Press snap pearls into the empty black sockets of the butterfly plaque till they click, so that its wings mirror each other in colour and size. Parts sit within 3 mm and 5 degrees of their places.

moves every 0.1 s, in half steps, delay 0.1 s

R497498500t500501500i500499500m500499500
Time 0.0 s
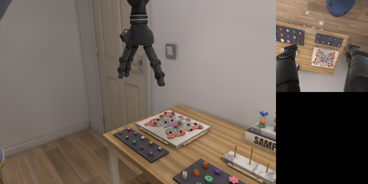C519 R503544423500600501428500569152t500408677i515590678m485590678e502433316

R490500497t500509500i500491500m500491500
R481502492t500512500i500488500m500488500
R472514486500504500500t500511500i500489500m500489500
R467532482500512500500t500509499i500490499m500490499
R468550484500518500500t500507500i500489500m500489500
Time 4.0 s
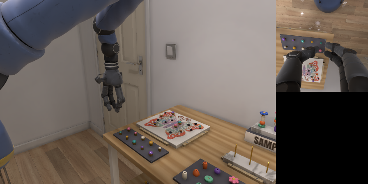C519 R472589462500600500434500575016t500480676i515518678m485518678e523452380

hold
hold
hold
R500514500
R503532500
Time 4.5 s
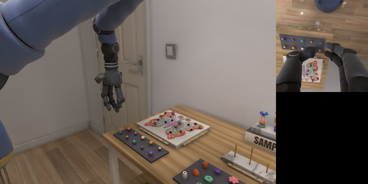C519 R472590462500600500434500575016t500480676i515518678m485518678e524452381

R507546502
R510550503
R508554501
R506554501
R506554501e518542517
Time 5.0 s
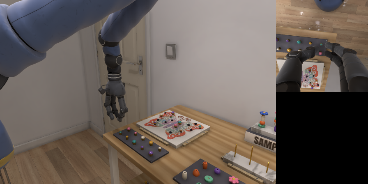C519 R475602462499600500434500575016t500480676i515518678m485518678e526458386

R506554501
R503552500
R500548500
R499538498
R497526500
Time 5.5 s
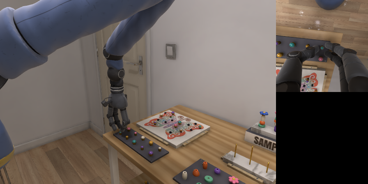C519 R476617462500600500434500575016t500480676i515518678m485518678e528466392

R497514500
R497508500
hold
hold
hold
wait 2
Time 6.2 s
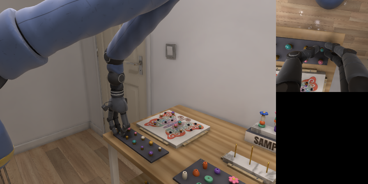C519 R476620463500600500434500575016t500480676i515518678m485518678e529469394

R498498497
R498500497
R498502497
R496504498
R497498500
hold
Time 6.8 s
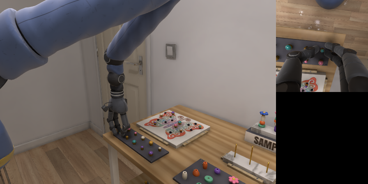C519 R476621462500600500434500575016t500480676i515518678m485518678e529469394

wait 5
R496498501t500504500i500496500m500496500
R494498499
Rt500505500i500496500m500496500
Rt500504500i500496500m500496500
Rt500504500i500496500m500496500
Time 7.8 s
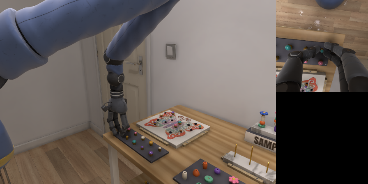C519 R476621462500600500434500575009t500483676i515515678m485515678e529469395

Rt500502500i500496500m500499500
R497498500t500499500i500495500m500501500
hold
Rt500501500i500501500m500498500
Rt500505499i500499499m500496499
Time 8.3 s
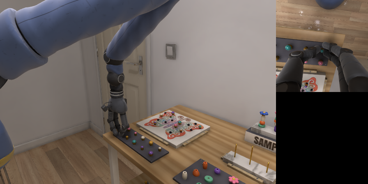C519 R476621462500600500434500575005t500484677i515509678m485515678e529469395

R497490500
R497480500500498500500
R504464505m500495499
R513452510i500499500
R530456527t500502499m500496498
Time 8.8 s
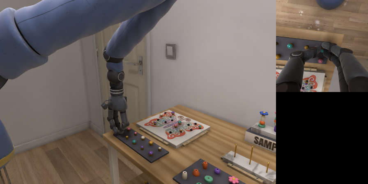C519 R476617463500600500433500575002t500487677i515509677m485514679e528467393

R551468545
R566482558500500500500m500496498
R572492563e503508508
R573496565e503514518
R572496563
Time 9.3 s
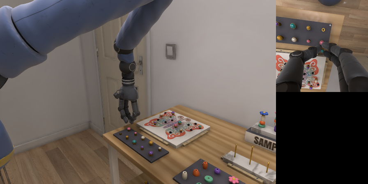C519 R492610476499600500433499575002t500486677i515508677m485514678e527464393

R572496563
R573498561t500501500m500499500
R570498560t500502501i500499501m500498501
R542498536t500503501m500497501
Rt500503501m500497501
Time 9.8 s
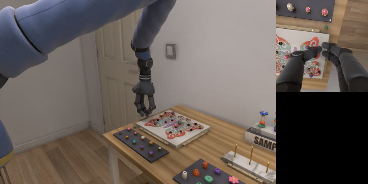C519 R512610492499600500433499575000t500489676i515508678m485510678e525465401

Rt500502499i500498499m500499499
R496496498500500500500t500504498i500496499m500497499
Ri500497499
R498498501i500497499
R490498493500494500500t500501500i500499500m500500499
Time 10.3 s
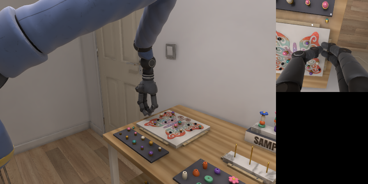C519 R512610493499600500433499575000t500492676i515506678m485507677e525465401

R473500480502486499500t500495500i500506500m500506500
R457502469502478499500t500489501i500512501m500511501
R446506461500472500500t500488500i500513500m500512501
R441506457500468500500t500491501
R438506457500468500500t500496500m500504500
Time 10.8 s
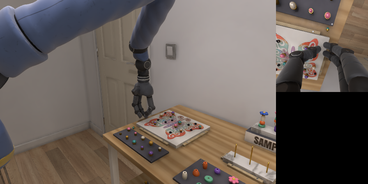C519 R503612486499600500421499562012t500482676i515516678m485517678e525463398

R444504462500470500500
R453506467500474500500
R469504478501484502500
R484500489
hold
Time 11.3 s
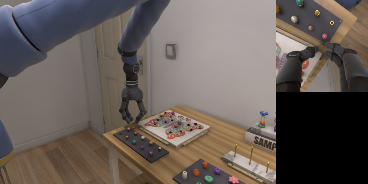C519 R492614478499600501410499543017t500480676i515519678m485519678e525462397

hold
Ri500503500
Ri500511500
hold
Ri500511501
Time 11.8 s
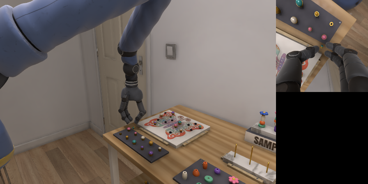C519 R492614478499600501410499543019t500480676i515522678m485519678e525462397

Ri500512500
Ri500512500
Ri500512500
Ri500510500
hold
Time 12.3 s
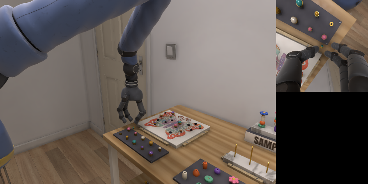C519 R492614478499600501410499543028t500479676i515540678m485519678e525462397

hold
hold
R498516501497500500500
R500532503497500502500e507530522
R500536503497500502500e509532518
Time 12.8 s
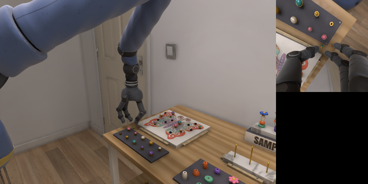C519 R492616478499600499410499543031t500479676i515546678m485519678e525464400

R499526498
R498516497
R498508497
R497504500
R497502500
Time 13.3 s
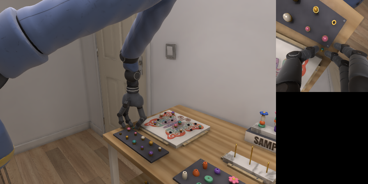C519 R492622478498600499410499543031t500479676i515546678m485519678e526467401

R497500500
hold
hold
Rt500502500m500498500
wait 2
Rm500498500
Rt500501500
Rm500498500
hold
Rm500498500
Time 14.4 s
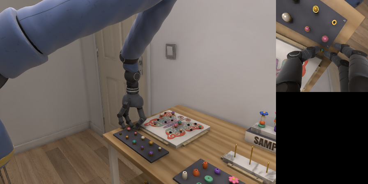C519 R492623479498600499410499543027t500481676i515546678m485516678e526467402

hold
Rm500498500
hold
Rm500498500
hold
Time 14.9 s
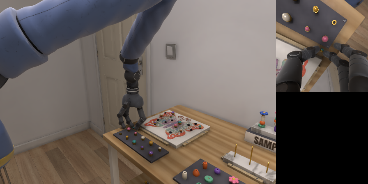C519 R492623479498600499410499543026t500481676i515546678m485514678e526467402

Rm500498500
hold
Rm500498500
hold
hold
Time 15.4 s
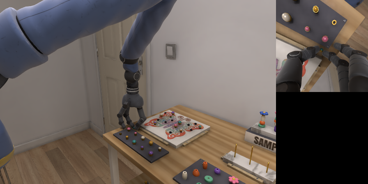C519 R492623479498600499410499543025t500481676i515546678m485511678e526467402

hold
hold
hold
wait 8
Rt500502500
hold
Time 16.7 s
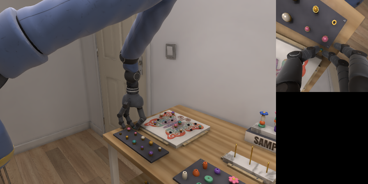C519 R492623479498600499410499543025t500481676i515546678m485511678e526467402

Rt500502500
hold
hold
R497498500
hold
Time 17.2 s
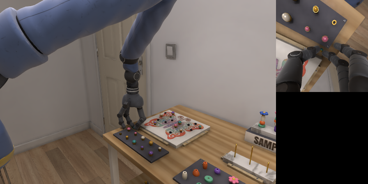C519 R492623479498600499410499543023t500483676i515546678m485511678e526467402

hold
hold
hold
Rt500501500
hold
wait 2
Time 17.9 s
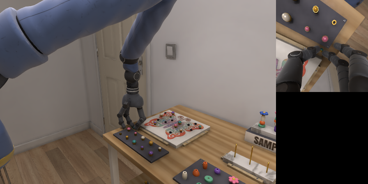C519 R492623479498600499410499543023t500483676i515546678m485511678e526467402

R497496500
hold
Rt500501500
Rm500499500
R499496498t500502500
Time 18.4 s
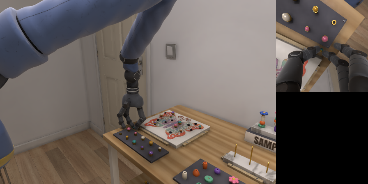C519 R492623479498600499410499543022t500484677i515546678m485511678e526467402

R499494498
R497490500
R497488500m500498500
R497482500
R497478500t500502500m500497499
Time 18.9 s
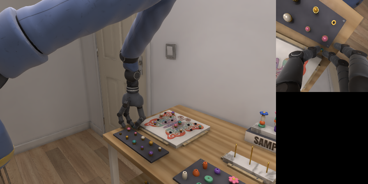C519 R492621479498600499410499543022t500485677i515546678m485511679e526466401

R497474500m500498499
R499474498m500499499
R499482498
hold
hold
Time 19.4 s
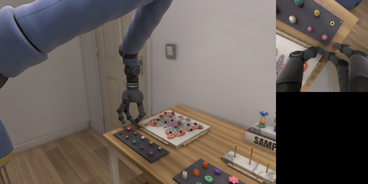C519 R492616478498600499410499543021t500485677i515546678m485511678e525464399

R496492498501504502500
R495488496502508506500
R494486495504512509500
R494490495504516509500
R492490493504518512500
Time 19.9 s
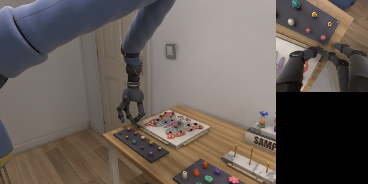C519 R492615478493600501413494549021t500485677i515546678m485511678e527464394

R492490493505518514500
R492490493505520514500
R492492493505522514500
R491492492506522515500
R491492492508524517500
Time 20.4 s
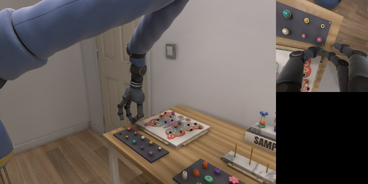C519 R490613476481598509427480565021t500485677i515546678m485511678e533471379

R490492490508526517500
R490492490508526517500e522550426
R490492490507526520500
R490494490507528520500
R490494490507528520500
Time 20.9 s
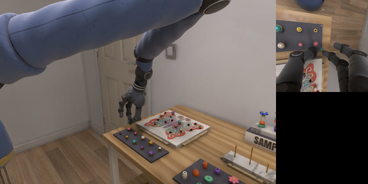C519 R487612474469593521449465579021t500485677i515546678m485511678e538483360

R489494488509528518500
R490496487510530520500e505548419
R489496488508530521500e501540427
R489498488508530521500e500548423
R488498487508530521500e498564417
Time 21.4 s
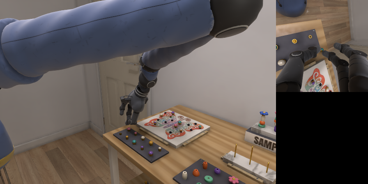C519 R485611472461585536476453585021t500485677i515546678m485511678e539492345

R489500486508532521500
R490500487510532520500
R488500487510530520500
R488500487508530521500
R489502488507530520500e480562430
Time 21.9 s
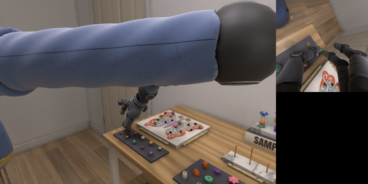C519 R483611469459573555513445583021t500485677i515546678m485511678e536512320

R489502488509530518500e475566426
R489502488509530518500
R488504487509528518500
R489504488509526518500
R489504488509526518500
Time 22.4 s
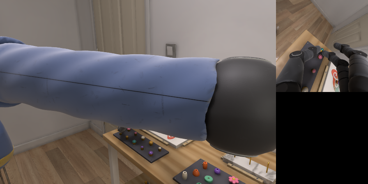C519 R480613466464562570543445571021t500485677i515546678m485511678e530528303

R489504488508526517500
R490504490508526517500
R490504490506524515500
R490506490506522515500
R491506492505520514500
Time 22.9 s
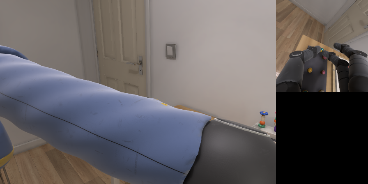C519 R479614464472552581566449556021t500485677i515546678m485511678e522541291

R491506492507520512500
R491506492506518511500
R491506492506516511500
R494506495504514509500
R494508495503512508500
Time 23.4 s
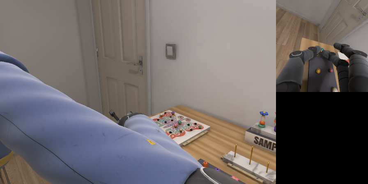C519 R477617462480546587578455542021t500485677i515546678m485511678e515551283

hold
R494500499
hold
hold
hold
R500504497
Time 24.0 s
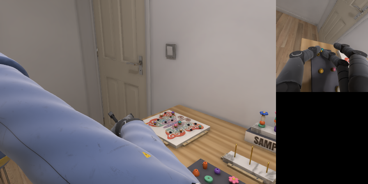C519 R477618462482545587580456540021t500485677i515546678m485511678e514553282

R502510496
R502512496
R499508498
R499504498
hold
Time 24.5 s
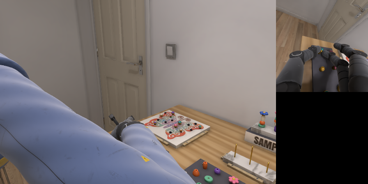C519 R477620461481545587580456540021t500485677i515546678m485511678e513554282

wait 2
R496498501
R494500499
R494500499
R496502501
R496502501
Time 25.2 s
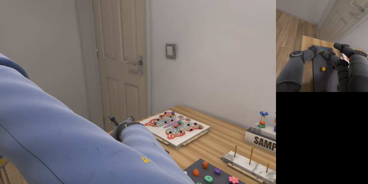C519 R477621461482545587580456540021t500486677i515546678m485511678e513554282

R497496500
hold
hold
hold
hold
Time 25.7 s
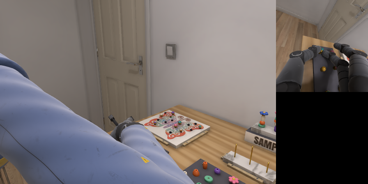C519 R477621461482545587580456540021t500486677i515546678m485512678e513554282

hold
R499498498
hold
R498500497
R496502498
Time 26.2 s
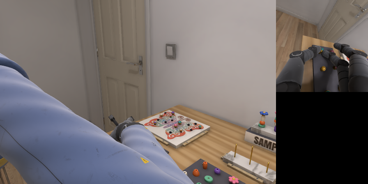C519 R477621461481545587580456540021t500486677i515546678m485512678e513554282

R497502500
R497502500
hold
hold
hold
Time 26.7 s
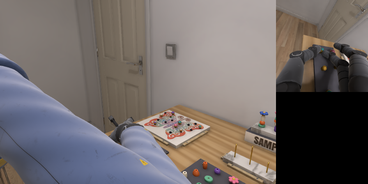C519 R477622460481545587580456540020t500486677i515546678m485512678e512555281

R499498498m500497499
hold
R498498497
hold
R498498497
